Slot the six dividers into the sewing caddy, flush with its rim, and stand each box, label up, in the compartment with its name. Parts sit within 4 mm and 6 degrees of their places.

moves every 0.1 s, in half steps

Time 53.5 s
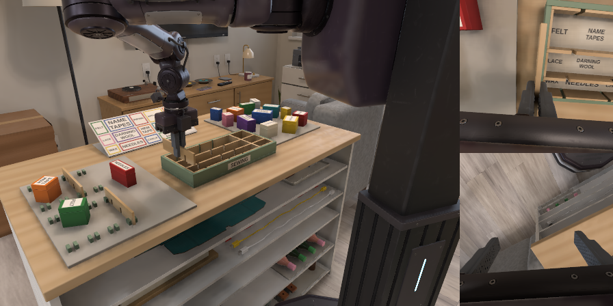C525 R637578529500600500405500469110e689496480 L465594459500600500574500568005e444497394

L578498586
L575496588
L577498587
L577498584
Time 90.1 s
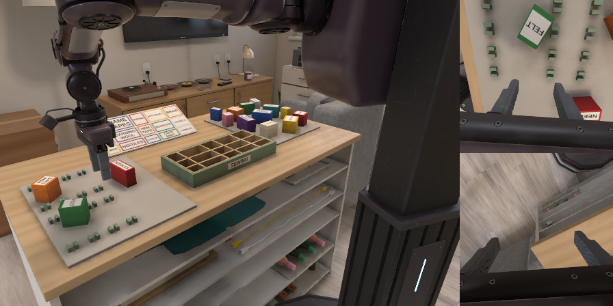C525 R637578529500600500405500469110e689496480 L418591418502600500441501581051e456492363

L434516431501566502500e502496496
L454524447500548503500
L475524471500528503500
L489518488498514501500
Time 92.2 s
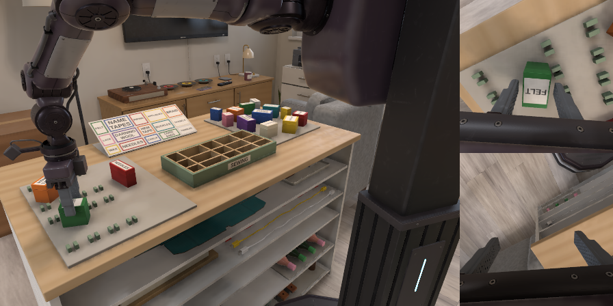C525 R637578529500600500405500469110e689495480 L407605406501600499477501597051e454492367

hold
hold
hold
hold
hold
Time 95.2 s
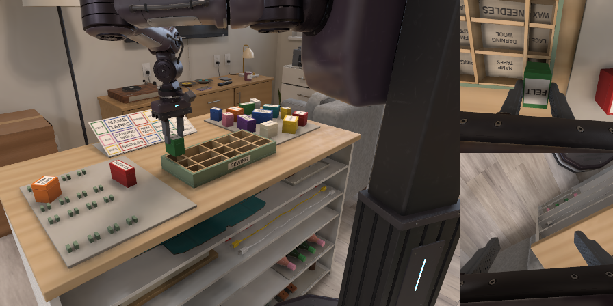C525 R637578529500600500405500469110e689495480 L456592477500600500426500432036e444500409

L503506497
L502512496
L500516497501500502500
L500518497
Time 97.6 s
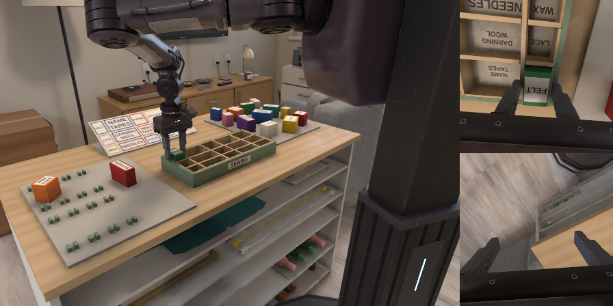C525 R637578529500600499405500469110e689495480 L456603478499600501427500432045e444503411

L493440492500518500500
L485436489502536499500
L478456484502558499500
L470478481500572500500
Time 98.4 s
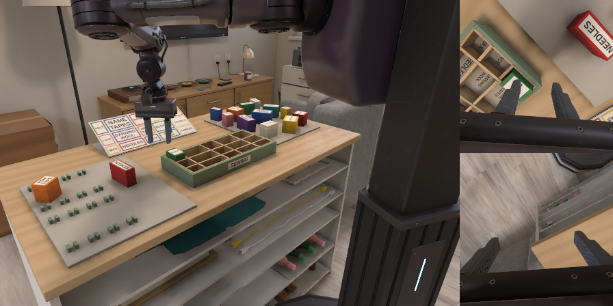C525 R637578529500600500405500469110e689495480 L445590471501600501402501519045e444498400

L465498475500590500500
L465498475501590502500
L465500475501592502500
L465500475498592501500
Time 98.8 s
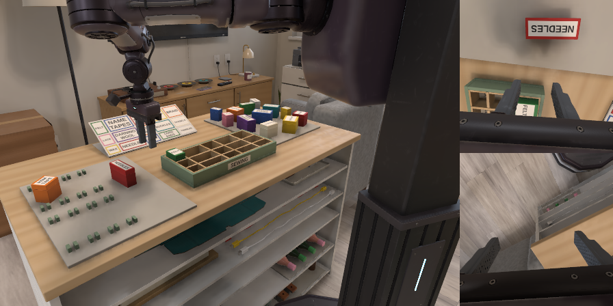C525 R637578529500600500405500469110e689495480 L437590465501600501436500577045e444498395

L466498477498590501500
L465498478501590502500
L465500475503590500500
L465500475500590500500
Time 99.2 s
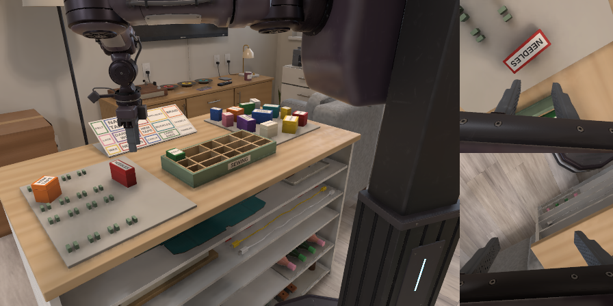C525 R637578529500600499405500469110e689495480 L429591460501600500499500600045e445497392

L466498477500588500500
L470506478500580500500
L476520481501566502500
L484526488501546502500
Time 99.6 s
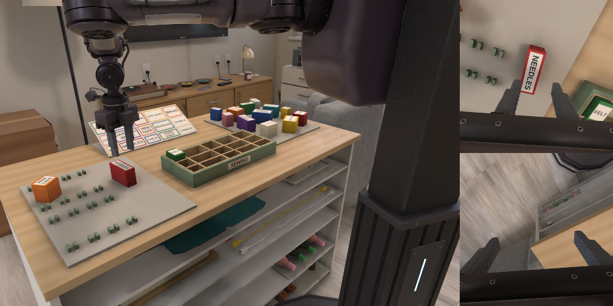C525 R637578529500600500405500469110e689495480 L422593456501600500556500583045e445498391

L491524492500526500500
L497514497500512500500
hold
L503500497
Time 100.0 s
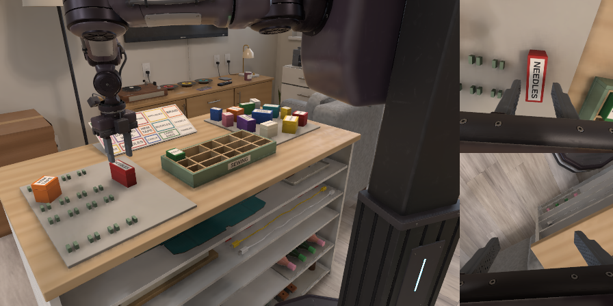C525 R637578529500600500405500469110e689495480 L421596455501600500566500575045e445498392

hold
hold
hold
L502508499
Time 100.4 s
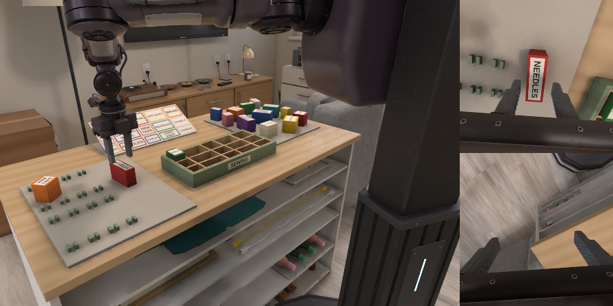C525 R637578529500600500405500469110e689495480 L421597455501600500565500576045e445498392

L500520497
L500530497
L502532499
L502526499
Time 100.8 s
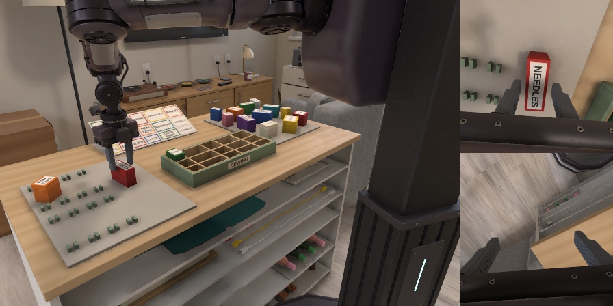C525 R637578529500600500405500469110e689495480 L421603455501600499565500576045e444499394

L502516499
L502508499
hold
hold
L502498499501500502482
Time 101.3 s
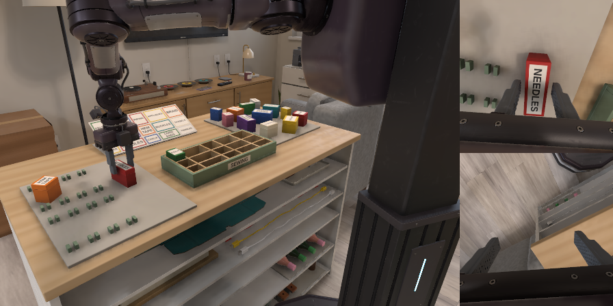C525 R637578529500600500405500469110e689495480 L421605455501600500565500576045e444500395

hold
hold
hold
hold
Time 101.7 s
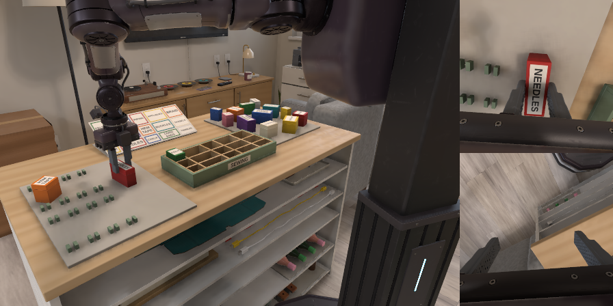C525 R637578529500600500405500469110e689495480 L421605455500600500565500576030e444500394

hold
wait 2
L502488499
L502476499500498500500
L508450501500494500500
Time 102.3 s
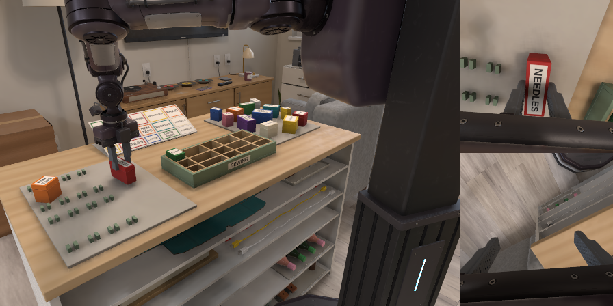C525 R637578529500600500405500469110e689495480 L421602455500600500564500576030e444499393

L521430503500488500500
L545426509500474500500
L567436513499458498500
L591458519499442498500
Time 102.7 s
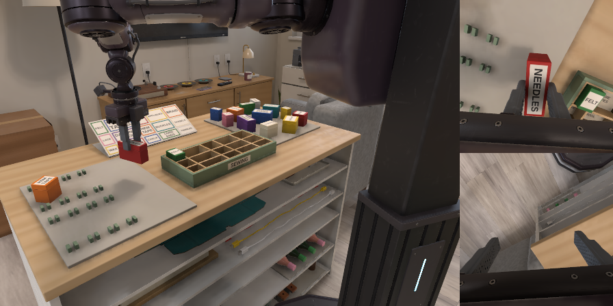C525 R637578529500600500405500469110e689495480 L432587458500600500544500590030e445497389

L609482524500432500500
L617496525500426500500
L619498523499424498500
L619500523499424498500
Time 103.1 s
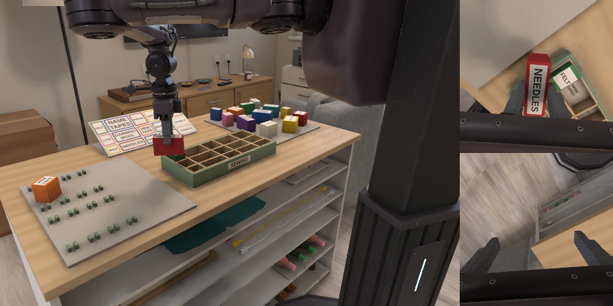C525 R637578529500600500405500469110e689495480 L458586463500600500490500599030e444498393

L617500525500424500500e493512562
L613498523500428500500e496510568
L601500521500434500500e498514568
L578512514499448498500e502518560
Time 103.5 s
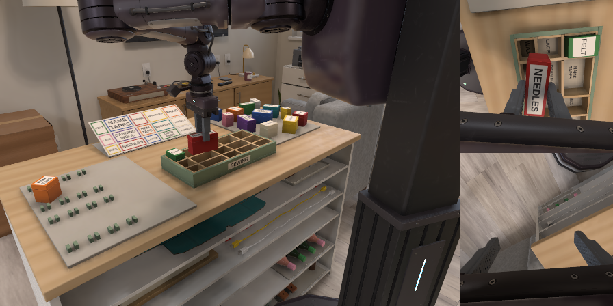C525 R637578529500600499405500469110e689495480 L481587469500600500442500582030e444501406

L553522509502466499500e504508547
L530524503502482499500e504500531
L510516502500492500500
L502508499
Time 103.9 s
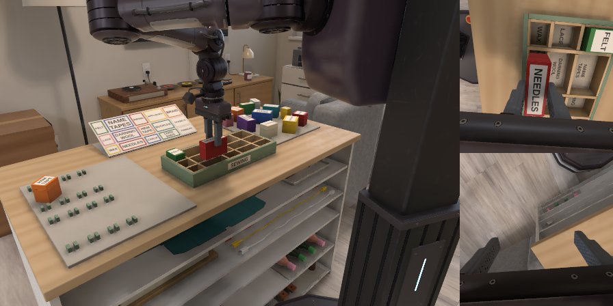C525 R637578529500600500405500469110e689495480 L487591470500600500432500574030e444502414

hold
hold
hold
L500502497
L500508497
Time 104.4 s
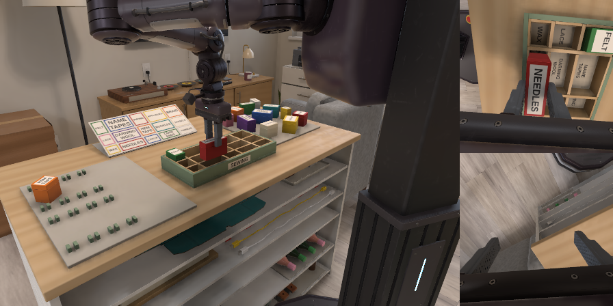C525 R637578529500600500405500469110e689495480 L487592470500600500433500574030e444502414

L499514498
L500516500
L500516497
L500520497
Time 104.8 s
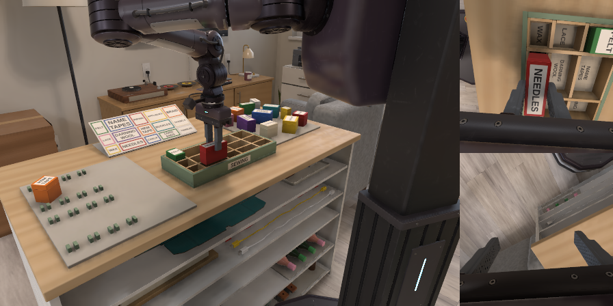C525 R637578529500600499405500469110e689495480 L487595470500600500433500574030e444503414

L502528499
L502536499
L500532500
L502522499
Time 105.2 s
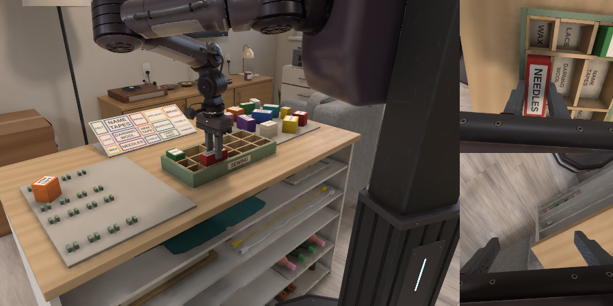C525 R637578529500600500405500469110e689495480 L487602470500600500433501574030e445506416

L500512500
L500506497
L500502497
L500500497
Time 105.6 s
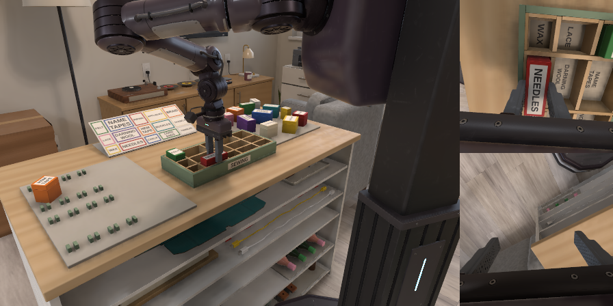C525 R637578529500600500405500469110e689495480 L487604470500600500433500574030e445507416

hold
hold
L500498497502500499509
hold
L499500498500500500500
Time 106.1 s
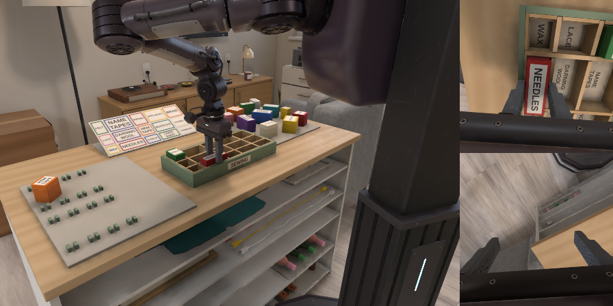C525 R637578529500600500405500469110e689495480 L487604470501600500433500574039e445506415

hold
hold
L502498499
L500492497
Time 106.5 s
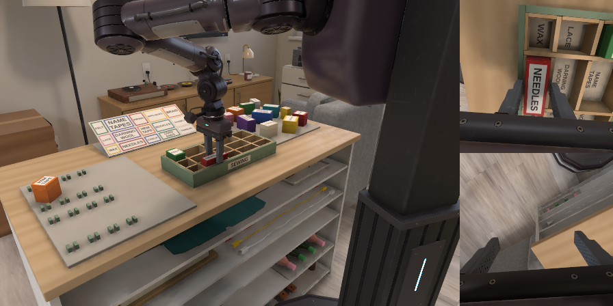C525 R637578529500600499405500469110e689495480 L487604470501600500433500574039e445507416

L500484497
L493466495500498500500
L479442492500496500500
L457438484500492500518
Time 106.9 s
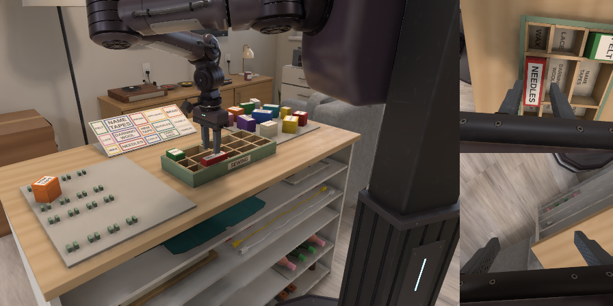C525 R637578529500600499405500469110e689495480 L484595469501600500431500572039e444504412

L432454474500488500500
L410476467500484500500
L393492463500482500500
L385498460500480500500
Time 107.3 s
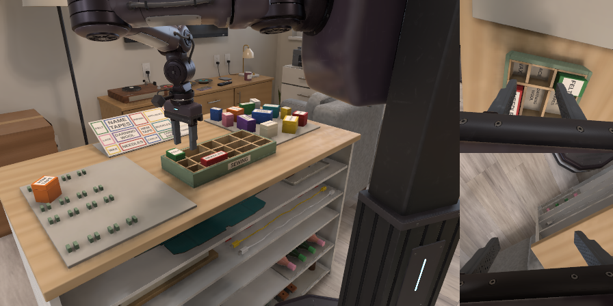C525 R637578529500600500405500469110e689495480 L463590462501600500422500563057e444499396

L384500459500480500500
L385500460500480500500
L385500460498480501500
L385500460498480501500
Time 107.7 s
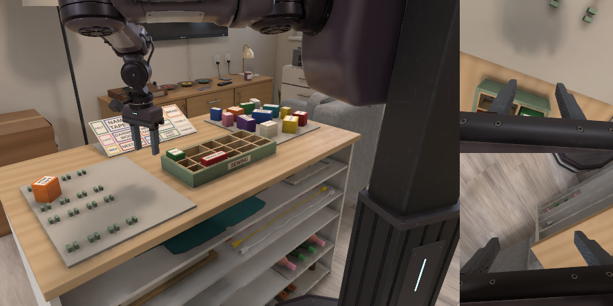C525 R637578529500600500405500469110e689495480 L437590453501600500414501550057e446496385

L386500459501480502500
L386498459501478502500
L385498460498478501500
L386500462498480501500
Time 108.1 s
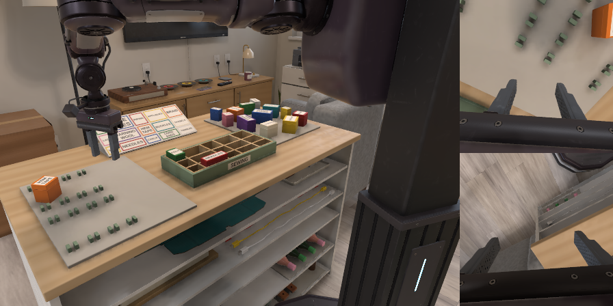C525 R637578529500600500405500469110e689495480 L411591444501600500407501536057e446496384

L386500462501480502500
L388498460501480502500
L392500459498480501500e488512562
L406508466498482501500e491512580
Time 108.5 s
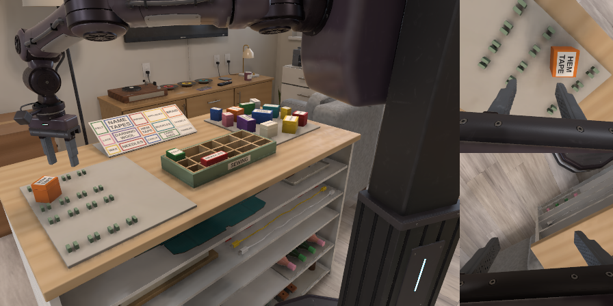C525 R637578529500600500405500469110e689495480 L387591436501600500402501521057e444498394

L422516475500486503500e494520588
L449526481500490503500e499530581
L472522490e501524558
L490512495e502514530
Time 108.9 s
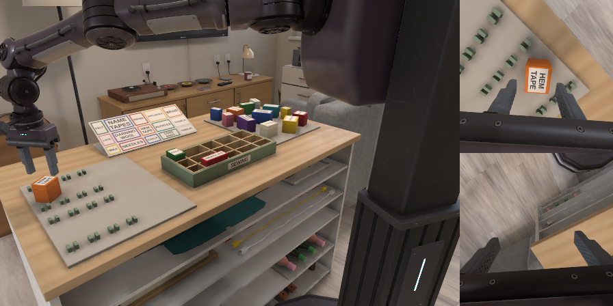C525 R637578529500600499405500469110e689495480 L377597433501600500401501516057e444503409

L499502498
hold
hold
hold
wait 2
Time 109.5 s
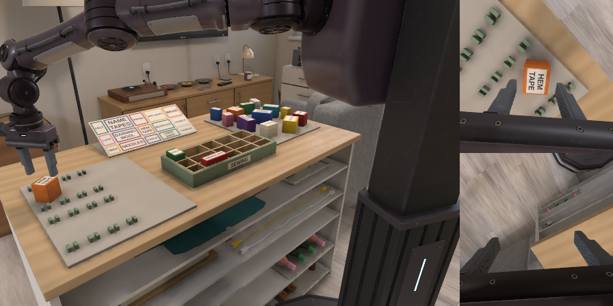C525 R637578529500600500405500469110e689495480 L377597432500600500401500516057e444504411

L507498499
hold
hold
hold
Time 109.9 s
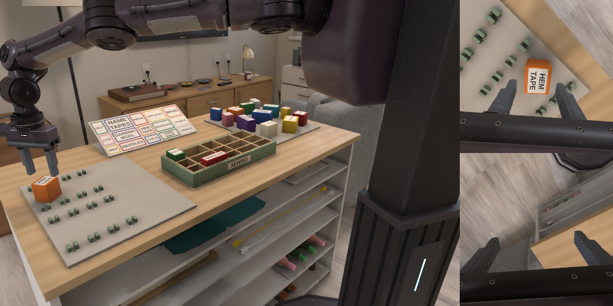C525 R637578529500600500405500469110e689495480 L377597433500600500401500516057e444503410

L502506499500498500500
L500516497
L502526499
L503530497
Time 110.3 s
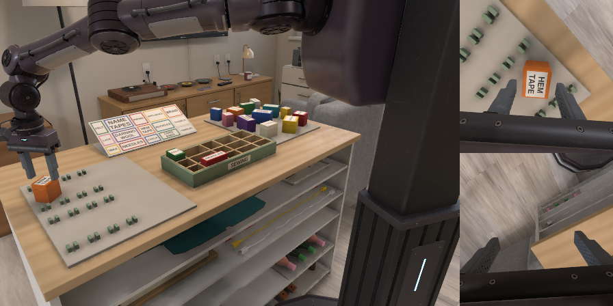C525 R637578529500600500405500469110e689495480 L377601432501600500401501515057e445506413

L503524497
L503514497
hold
hold
